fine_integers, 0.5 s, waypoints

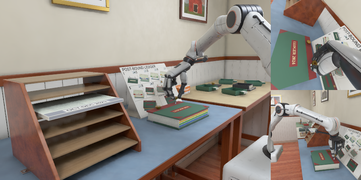R 679 -257 100, 1 0 -100, 51 86 0, 19, tips 21 45 177, 34 84 178, 8 86 177, -15 61 80, -31 59 72. Base. Camera -50 674 351, 74 -65 -18, -66 -75 -2
67889,-25742,10049,8278,30196,-4,1881,2140,4490,17704,3384,8353,17800,820,8648,17744,-1466,6147,7960,-3142,5911,7203,0,0,0

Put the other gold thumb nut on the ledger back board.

67889,-25742,9049,8275,30186,-10,420,2284,6091,17289,3289,7582,17613,885,7995,17480,-1497,6184,7943,-3027,5907,7269,17,3,1
